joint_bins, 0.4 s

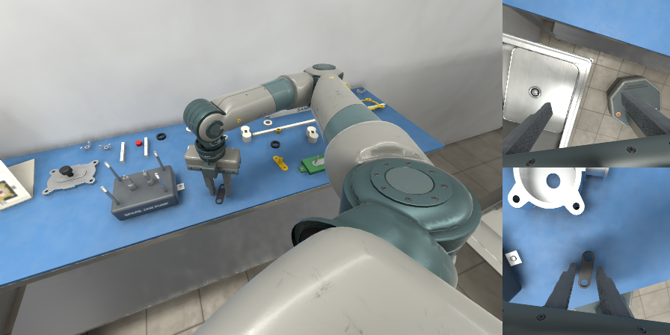R joints 75 52 -81 137 -98 95 -44, 418 -226 15, -1 0 -100, -78 -62 1, 37. L joints -9 120 23 108 122 -92 27, 451 475 307, 0 0 -100, 0 -100 0, 128. Torso joints 685. Base. Head -44 49. Camera 110 -53 527, 46 -45 -76, -70 -72 0

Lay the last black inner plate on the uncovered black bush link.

128 128 128 128 128 128 128 0 128 128 128 128 128 128 128 255 128 128 128 128 128 128
